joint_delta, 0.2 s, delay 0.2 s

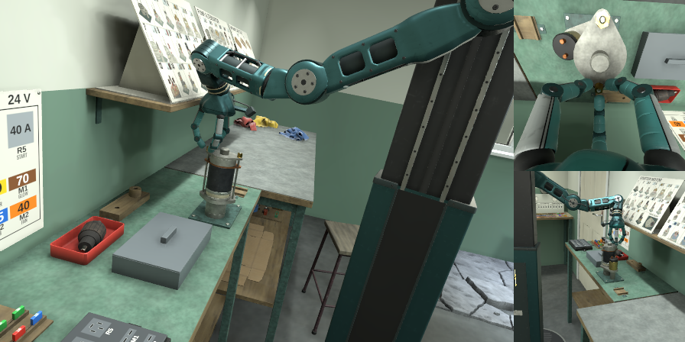R joints 87 50 50 -39 -103 -85, 46 -551 214, 2 -6 -100, 99 -15 3, 23, tips 0 -20 152, 16 9 152, -17 10 152. Torso joints 812. Base. Camera 821 -28 462, -86 -41 -31, -47 86 18

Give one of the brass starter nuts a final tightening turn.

R498458591494546372501t500500500i501501500m499501500 B500500500
